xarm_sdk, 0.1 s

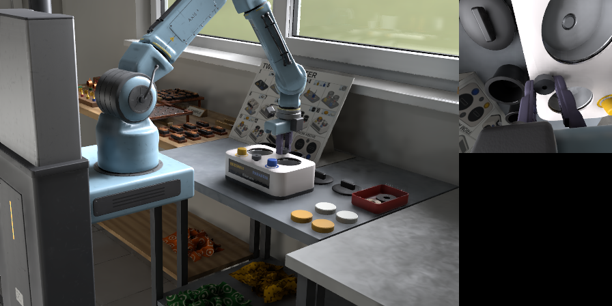R 520 -79 94, 0 1 -100, -100 -8 0, 24. Base. Camera -598 -1191 556, 61 74 -29, 78 -63 2
arm.set_servo_cartesian([520.2, -79.2, 93.7, -179.9, 0.7, -85.7])
arm.set_gripper_position(281)
base.move(0.0, 0.0, 0.0)

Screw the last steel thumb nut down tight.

arm.set_servo_cartesian([522.0, -87.6, 92.7, -179.9, 0.7, -114.2])
arm.set_gripper_position(191)
